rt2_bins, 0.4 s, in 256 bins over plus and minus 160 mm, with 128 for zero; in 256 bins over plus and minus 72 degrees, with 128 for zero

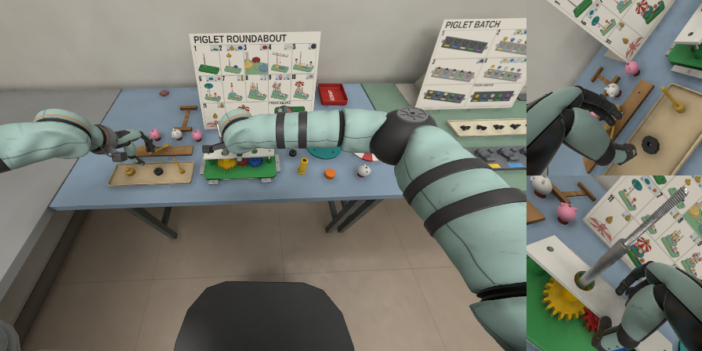R 548 84 62, -3 5 -100, 100 6 -3, 22, tips 14 15 91, 13 63 92, 5 37 52. L 511 352 92, 0 0 -100, -99 13 0, 35, tips 13 -15 104, 20 -63 105, 5 -64 105. Base. Head 1 46. Camera 170 4 518, 54 1 -84, 2 -100 0

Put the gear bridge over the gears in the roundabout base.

0 127 128 122 131 126 129 232 128 128 128 128 128 128 128 128 128 128 128 128 128 128 128 142 128 128 128 128 128 128 128 128 128 128 128 128 128 128
